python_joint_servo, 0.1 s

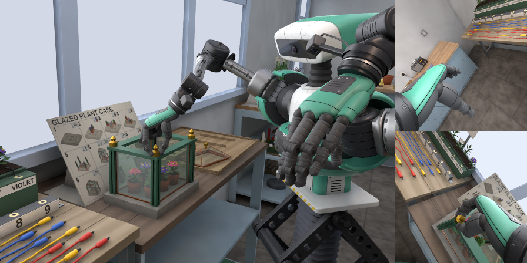R joints 127 36 -113 116 74 -75 93, 480 -75 209, -1 0 -100, 98 -18 -1, 15, tips 10 32 124, 25 61 125, 5 63 125, -10 42 56, -22 42 51. L joints 72 125 -36 121 102 -81 30, 299 485 372, 0 1 -100, -91 -42 0, 96, tips 15 12 123, 21 -106 124, 4 -106 125, -13 -107 122, -28 -104 102. Torso joints 288. Base. Camera 562 937 550, -19 -95 -26, -98 18 5
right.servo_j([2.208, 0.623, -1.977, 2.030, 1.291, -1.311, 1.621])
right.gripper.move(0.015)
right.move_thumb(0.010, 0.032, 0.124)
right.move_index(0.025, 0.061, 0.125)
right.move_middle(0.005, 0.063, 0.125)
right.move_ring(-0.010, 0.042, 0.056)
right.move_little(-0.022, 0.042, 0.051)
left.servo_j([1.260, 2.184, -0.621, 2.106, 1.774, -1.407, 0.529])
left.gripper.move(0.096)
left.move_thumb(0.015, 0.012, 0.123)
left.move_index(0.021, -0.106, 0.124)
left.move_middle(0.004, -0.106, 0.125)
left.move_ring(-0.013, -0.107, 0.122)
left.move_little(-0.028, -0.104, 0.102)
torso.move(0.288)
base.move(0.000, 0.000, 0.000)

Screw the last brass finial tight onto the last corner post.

right.servo_j([2.199, 0.662, -1.970, 2.053, 1.272, -1.268, 1.541])
right.gripper.move(0.000)
right.move_thumb(0.022, 0.064, 0.110)
right.move_index(0.022, 0.045, 0.119)
right.move_middle(0.005, 0.049, 0.118)
right.move_ring(-0.010, 0.043, 0.056)
right.move_little(-0.021, 0.042, 0.051)
left.servo_j([1.260, 2.184, -0.617, 2.110, 1.775, -1.409, 0.533])
